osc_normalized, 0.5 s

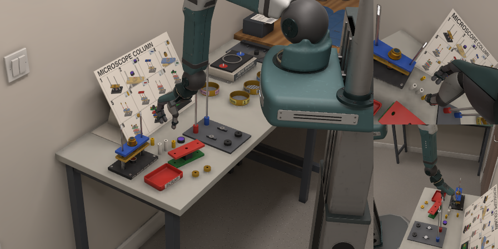R 453 -335 124, 0 0 -100, 74 -67 0, 38, tips 15 20 124, 24 73 125, 6 74 125. Base. Camera 172 1423 1220, 10 -84 -53, -99 -12 0

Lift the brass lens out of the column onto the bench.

[0.273, 0.573, 0.306, -0.008, -0.007, 0.307, 0.19, 0.000, 0.000, 0.000, 0.000, 0.000, 0.000, 0.000, 0.000, 0.000, 0.000, 0.000, 0.000]
